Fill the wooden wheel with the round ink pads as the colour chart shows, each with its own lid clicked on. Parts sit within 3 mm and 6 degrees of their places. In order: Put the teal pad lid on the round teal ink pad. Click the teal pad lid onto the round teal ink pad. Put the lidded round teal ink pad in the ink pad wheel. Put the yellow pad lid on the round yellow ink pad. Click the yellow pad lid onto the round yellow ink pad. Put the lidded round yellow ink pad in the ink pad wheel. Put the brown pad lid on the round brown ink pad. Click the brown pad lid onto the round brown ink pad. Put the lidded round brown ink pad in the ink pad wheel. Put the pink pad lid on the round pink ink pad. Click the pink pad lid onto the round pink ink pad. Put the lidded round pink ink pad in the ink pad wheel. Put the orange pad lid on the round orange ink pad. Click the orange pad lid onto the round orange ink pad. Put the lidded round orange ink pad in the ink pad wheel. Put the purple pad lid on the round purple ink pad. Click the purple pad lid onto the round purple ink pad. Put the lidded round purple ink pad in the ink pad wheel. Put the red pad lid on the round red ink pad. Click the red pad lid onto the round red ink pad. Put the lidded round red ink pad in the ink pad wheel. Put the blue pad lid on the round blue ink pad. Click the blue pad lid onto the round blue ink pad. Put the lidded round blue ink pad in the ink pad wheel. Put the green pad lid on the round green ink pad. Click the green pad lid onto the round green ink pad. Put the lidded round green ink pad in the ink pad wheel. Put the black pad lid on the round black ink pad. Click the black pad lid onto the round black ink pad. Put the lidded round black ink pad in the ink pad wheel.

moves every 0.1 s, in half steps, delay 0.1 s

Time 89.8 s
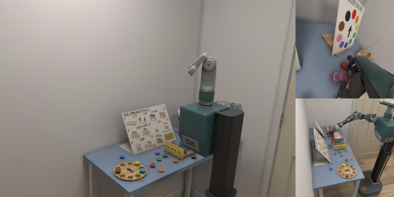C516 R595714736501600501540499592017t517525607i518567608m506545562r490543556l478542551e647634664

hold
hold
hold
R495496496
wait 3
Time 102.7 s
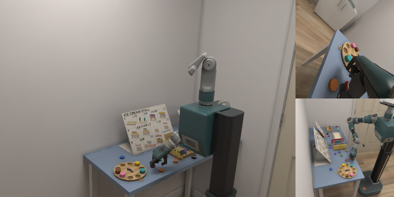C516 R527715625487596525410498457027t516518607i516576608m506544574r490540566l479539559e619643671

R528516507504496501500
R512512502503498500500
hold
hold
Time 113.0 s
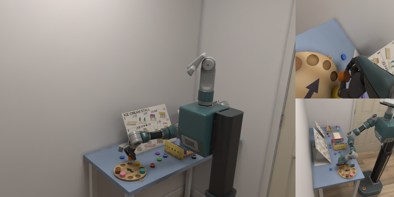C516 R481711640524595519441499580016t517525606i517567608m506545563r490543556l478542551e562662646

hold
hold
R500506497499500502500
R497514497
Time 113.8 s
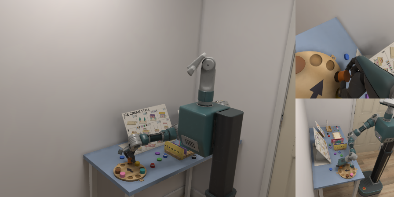C516 R481717640523596518441499580016t517525606i517567608m506545563r490543556l478542551e563665645

R500520497
R500520497
hold
hold
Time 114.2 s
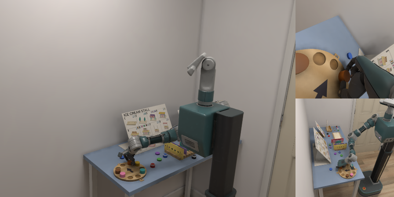C516 R481720640523596518440499580016t517525606i517567608m506545563r490543556l478542551e563666644

hold
Rt501504499i501493498
Rt500501499i500498499
R501498498t500499500i500501500
R501496498i500501500
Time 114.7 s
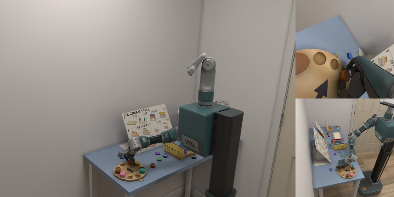C516 R481720640522596518440499580016t517525606i517568608m506545563r490543556l478542551e563666643

R503486503t499498500i500501500
R509476508500502500500t499497500i500502500e506488515
R526474522499508502500t499494500i499506499m500500502r500499501l500499501e519488527
R543478536499514504500t499494500i499506499m500499506r500499502
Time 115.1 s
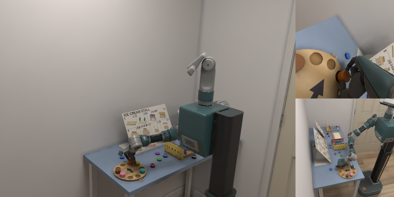C516 R483717642522596517442499582022t516521607i517572608m506545563r490543556l478542551e565664646

R563482555498520506500t500497500r500498506l501498505
R576486566498524506500i500501500m500500506r500499504l501499503
R582494571496528505500m500500506r501497504l501499506
R582496571496528505500r500499505e576496534
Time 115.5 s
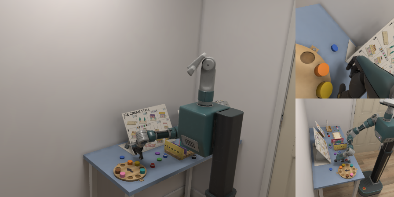C516 R497714655521597511456499590027t516518607i516575607m506544571r490541561l478540555e579665654

R582498571498526506500l500499504e577492533
R582500571499526507500r500501503e578492528
R580504569498526506500e576492522
R574502567499526504500
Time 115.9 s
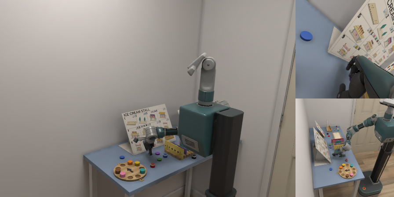C516 R514714670517598506474499596027t516518607i516575607m506544574r490540566l478539559e595663660

R565506557499522504500
R552508544499518504500
R535510529500512503500
R522510518502508501500
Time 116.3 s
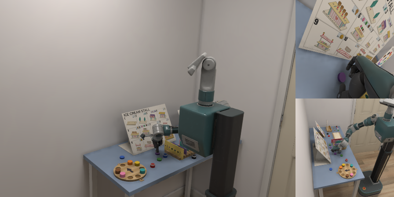C516 R525716680515599503487499599027t516518607i516575607m506544574r490540566l478539559e605663661

R510506506
R503502500
R500500497500500500500
hold
R500502497
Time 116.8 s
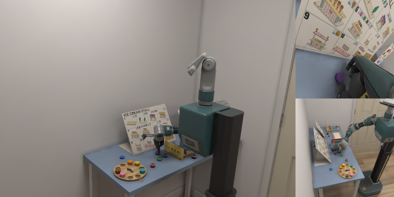C516 R526717681515599503488499599027t516518607i516575607m506544574r490540566l478539559e606663661

R501512498
R503526500
R502532501
R500530500
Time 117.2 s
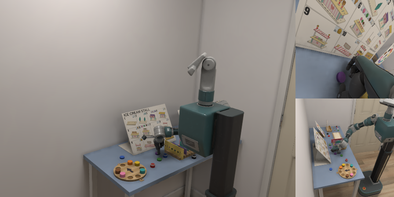C516 R527722682515599502488499599027t516518607i516575607m506544574r490540566l478539559e606664660

R500524500e498502499
R501518498t500503500i500498501
R501510498t501509500i501492501
Rt501512500i501489501
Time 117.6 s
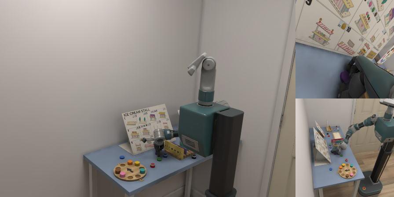C516 R526725682515599503488499599022t516521607i517573607m506544574r490540566l478539559e606665659

Ri501488501
Rt500501500i500499500
Rt500497498i501498498m500500499r500500499l501500499
Rt500501497i501495497m500500497r500500497l501500497
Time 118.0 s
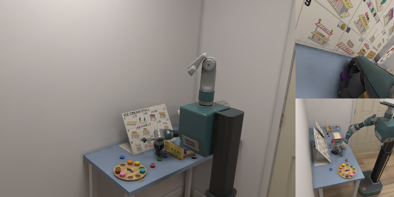C516 R526725682514599503489498599016t517525607i517569608m506544574r490540566l478539559e606665659

R499494494t500503498i501493497
R499476494500502500500i501495499m500500497r500500497l501500497
R500452497500506500500t501506499i501492499m500500497r500500497l501501497
R501432498500512500500m500500497
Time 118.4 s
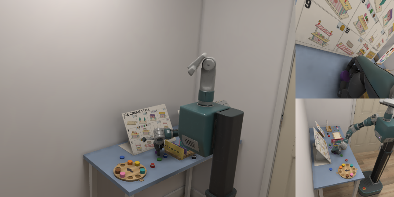C516 R526723682515599503489499599016t517525606i517568607m506544570r490540562l479539556e606664660

R501412506500518500500t500506498i501491497m500500497r500500497l500500498
R500404516500522500500m500500497l500500498e481470520
R499412541501522498500m500500497r500501497l500500498e480464525
R505432566501522498500
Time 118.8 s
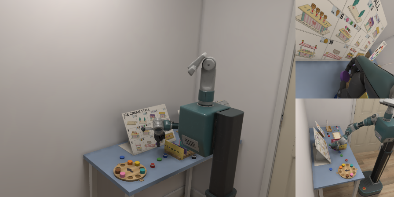C516 R527703686515599501504499600016t517525606i517567608m506544566r491540558l479540553e603658664

R518462585500522500500m500500497l500501499
R535484589500524500500m500501498r499501499
R562498575500524500500
R580502557501522498500
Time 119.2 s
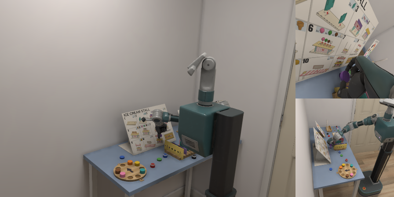C516 R533699703515599498520499598016t517525606i517567608m506545563r490542557l479541552e605654666

R587520536501522498500t500506498r500501499l500501499e557494501
R575542523503522500500e546502494
R544558510502518501500
R516560503500514500500
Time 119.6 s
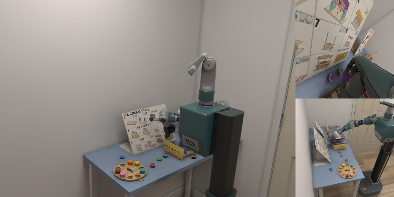C516 R548704709515599496533499594016t517525607i517567608m506545563r490542556l478542551e613654666

R500548497500510500500
R498534496501508498500
R500516497
hold
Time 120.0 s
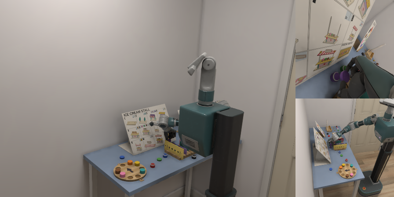C516 R548714709515599495540499592016t517525607i517567608m506545563r490542556l478542551e612658664

hold
R500498497
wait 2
R497508500
R492518504498500499500
R492524504
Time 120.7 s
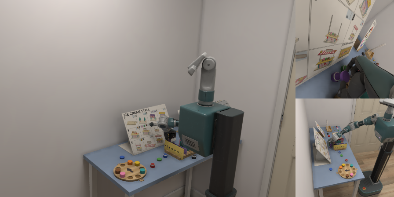C516 R548715710515599495540499592016t517525607i517567608m506545563r490542556l478542551e610659663

R493522502
R498520499
R500516497
R500512497
